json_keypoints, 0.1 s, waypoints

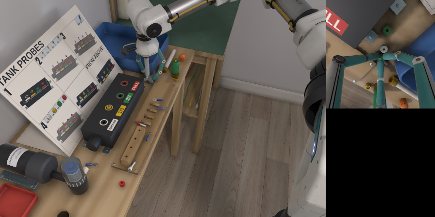R 602 -330 13, -4 -12 -99, 35 -93 9, 8, tips 0 -12 199, 9 6 199, -7 4 200. Base. Camera 204 397 741, 29 -61 -73, -90 -44 1
{"arm": {"points": [607.2, -316.3, 132.3, 597.4, -317.1, 11.9, 607.1, -343.4, 14.6], "thumb": [0.0, -12.3, 199.3], "index": [9.4, 5.8, 199.2], "middle": [-6.9, 4.3, 199.5]}, "base": [0.0, 0.0, 0.000]}

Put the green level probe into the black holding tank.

{"arm": {"points": [606.2, -316.3, 133.9, 598.1, -320.5, 13.8, 605.0, -339.2, 15.7], "thumb": [0.0, -2.1, 195.8], "index": [-2.2, -1.8, 194.5], "middle": [3.6, -2.7, 194.6]}, "base": [0.0, 0.5, 0.000]}
